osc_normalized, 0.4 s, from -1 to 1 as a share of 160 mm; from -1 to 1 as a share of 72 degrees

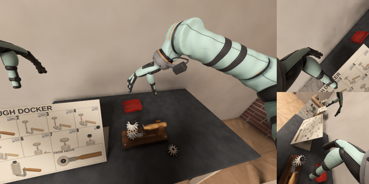R 465 -74 335, 0 0 -100, 41 91 0, 81, tips 13 -10 104, 20 86 105, 5 89 105. L 489 274 397, 0 0 -100, -100 0 0, 81, tips 13 10 103, 18 -89 104, 3 -90 105. Base. Camera 184 -13 532, 81 -13 -58, -14 -99 3

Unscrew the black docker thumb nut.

[0.004, 0.201, -0.451, 0.005, 0.008, -0.007, -0.33, 0.000, 0.062, 0.001, -0.001, -0.071, 0.001, 0.000, -0.096, 0.000, 0.002, 0.005, -0.002, 0.000, 0.000, 0.000, -1.00, 0.000, 0.000, 0.000, 0.000, 0.000, 0.000, 0.000, 0.000, 0.000, 0.000, 0.000, 0.000]
